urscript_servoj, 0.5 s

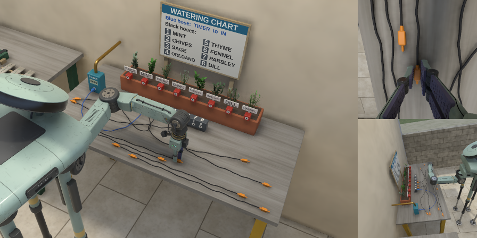R joints -17 96 82 105 -98 -96 -7, 619 -283 27, 0 1 -100, 99 14 0, 13. Torso joints 591. Base. Camera -378 -838 1320, 64 36 -67, 54 -84 6
servoj([-0.3002, 1.6789, 1.4383, 1.8356, -1.7143, -1.6765, -0.1172])
rq_move(227)
set_torso([0.591])
set_base([0.000, 0.000, 0.0000])

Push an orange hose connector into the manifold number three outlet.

servoj([-0.3387, 1.7478, 1.3777, 1.7923, -1.7917, -1.7212, -0.3092])
rq_move(255)
set_base([0.000, 0.000, 0.0002])
